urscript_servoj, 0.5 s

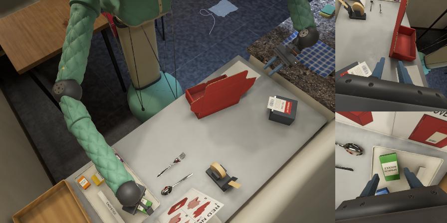R joints 63 43 -63 53 70 -84 -27, 956 -564 75, -1 1 -100, 56 -83 -2, 68. L joints 74 56 -82 91 124 -69 -75, 805 278 237, -13 -70 -71, -99 16 2, 35. Torso joints 831. Base. Camera 1206 -504 1151, -45 23 -86, 54 84 -5
servoj([1.0940, 0.7514, -1.0941, 0.9289, 1.2297, -1.4682, -0.4785]) # right
rq_move(96) # right
servoj([1.2849, 0.9847, -1.4226, 1.5901, 2.1678, -1.2066, -1.3061]) # left
rq_move(175) # left
set_torso([0.831])
set_base([0.000, 0.000, 0.0000])

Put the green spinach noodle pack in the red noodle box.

servoj([1.0925, 0.7477, -1.0965, 0.9226, 1.2193, -1.4575, -0.4773]) # right
servoj([1.2844, 0.9830, -1.4229, 1.5870, 2.1677, -1.2072, -1.3061]) # left
